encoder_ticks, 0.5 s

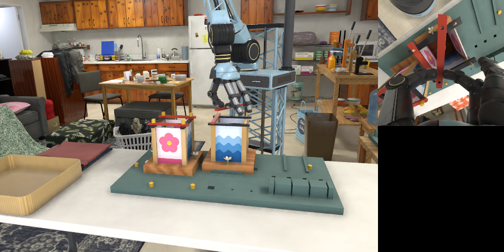R joints 5 36 39 107 -28 45 -36, 635 274 266, 0 5 -100, 10 99 5, 8, tips 0 -19 158, 30 94 176, 0 13 160, -30 102 174. Torso joints 607. Base. Camera 1642 988 542, -71 -64 -27, -66 75 -3
2107,2462,2492,3271,1729,2560,1634,8,0,-19,158,30,94,176,0,13,160,-30,102,174,607,0,0,2048

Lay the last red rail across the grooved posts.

2067,2516,2562,3228,1660,2615,1417,0,0,-13,155,30,94,176,0,3,155,-30,108,170,607,0,0,2048
